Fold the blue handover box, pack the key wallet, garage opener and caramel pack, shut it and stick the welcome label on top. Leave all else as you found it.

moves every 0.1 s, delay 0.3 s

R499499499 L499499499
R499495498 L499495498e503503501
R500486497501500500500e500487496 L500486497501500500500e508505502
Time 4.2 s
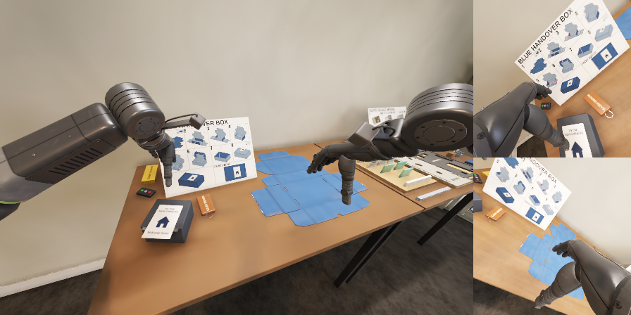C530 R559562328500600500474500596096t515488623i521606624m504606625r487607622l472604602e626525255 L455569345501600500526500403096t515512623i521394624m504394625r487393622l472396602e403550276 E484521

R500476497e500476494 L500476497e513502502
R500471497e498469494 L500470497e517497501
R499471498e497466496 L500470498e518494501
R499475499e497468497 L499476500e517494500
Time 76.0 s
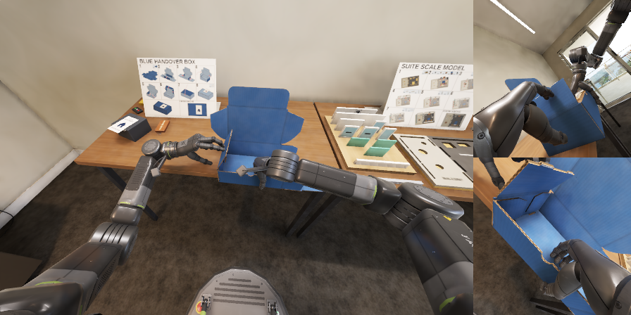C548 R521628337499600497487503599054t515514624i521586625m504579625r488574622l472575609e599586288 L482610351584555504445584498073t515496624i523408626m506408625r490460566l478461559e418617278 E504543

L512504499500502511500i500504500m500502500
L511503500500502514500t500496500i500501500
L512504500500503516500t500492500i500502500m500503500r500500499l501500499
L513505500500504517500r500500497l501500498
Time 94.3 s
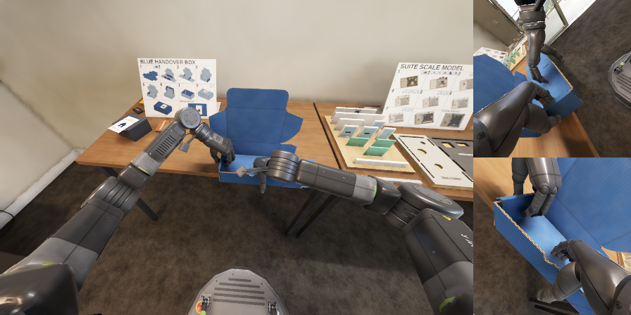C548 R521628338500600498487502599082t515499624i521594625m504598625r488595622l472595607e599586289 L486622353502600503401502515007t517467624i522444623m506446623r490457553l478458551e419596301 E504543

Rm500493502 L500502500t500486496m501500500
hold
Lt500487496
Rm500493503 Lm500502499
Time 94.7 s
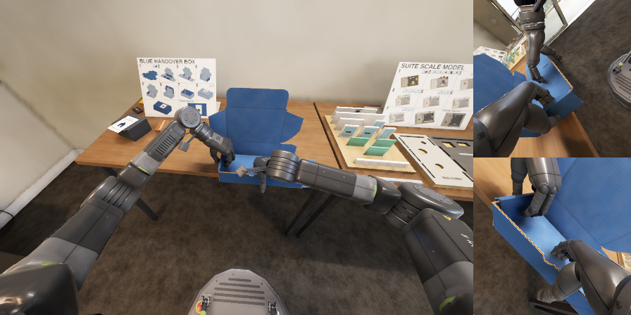C548 R521628337500600498487502599082t515499624i521594625m504596625r488595622l472595607e599586288 L486622352502600502401501515008t516467624i523443623m505445623r490457554l478458551e419595300 E504543

hold
L501503500t501484495i500502500m499503499
Rm500493502 L501500500498498498500t502472489i499507498m499509496r500501502l500500501
L501497499498496496500t504462481i498513495m499513493
Rm500493502 L501494500498496494500
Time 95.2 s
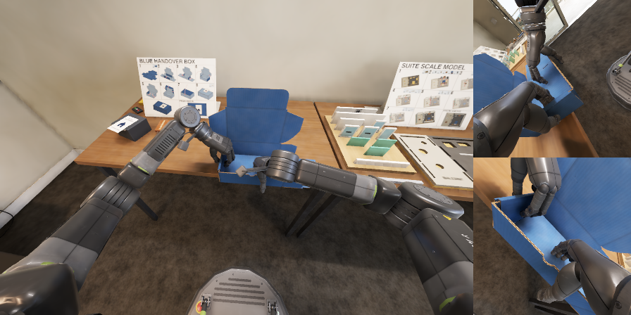C548 R521628337500600498487502599081t515499624i521594625m504596625r488595622l472595607e599586288 L486622352502600501401502515008t516466624i523443624m506444623r490457555l478458551e419595299 E504543

Rm500493502 L501492500498498493500t505460479i498513494m499514492l500500499
L501490500498499492500
L501489500499500492500r500500499
L501491500499499492500i497511495
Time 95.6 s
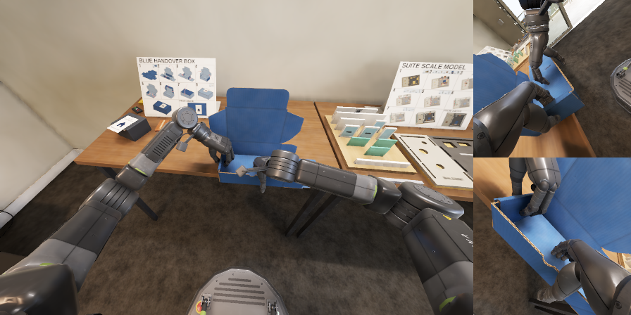C548 R521628337500600498487502599081t515499624i521594625m504594625r488595622l472595607e599586287 L486621351508600500401508512005t516466625i523446623m506446623r490457556l478458552e417597297 E504543

L500494500499499493500
L501498500499499496500t505459479
Rt500501500i500501500m501495503 L501501500499500499500
L501504500499499501500
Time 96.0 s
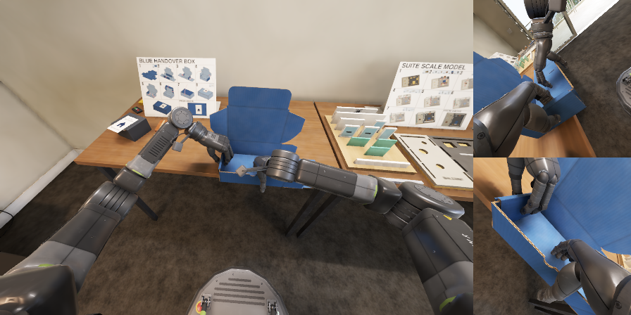C548 R521627337500600498487502599080t515499624i521594625m504594625r488595622l472595607e599586288 L486619351517599499402517512005t516466625i522446623m507446623r490456556l478458551e416598296 E504543

L502505500499499502500
L502505500
Rm501495502 L502507500
hold
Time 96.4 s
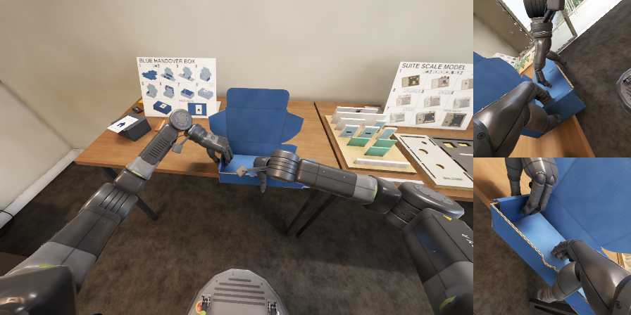C548 R521628337500600498487502599080t515499624i521595625m504594625r488595622l472595607e599586288 L486621352516599499402516512005t516466625i522446623m507446623r490456556l478458551e417599296 E504543

Rt500499500
L501507500
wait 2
L501510499
L501514499
L501518499498499500500
L501521499e499505495
L501525499
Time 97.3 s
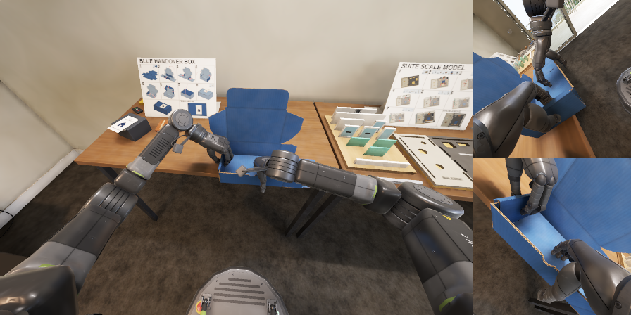C548 R521628337501600498487502599081t515498624i521595625m504595626r488595622l472595607e599586288 L486621352516599500402515512005t517466625i522446623m507446623r490456555l478458551e417599297 E504543

Rm500493501 L501527499
hold
L501524499
Rm501491501 L501521498
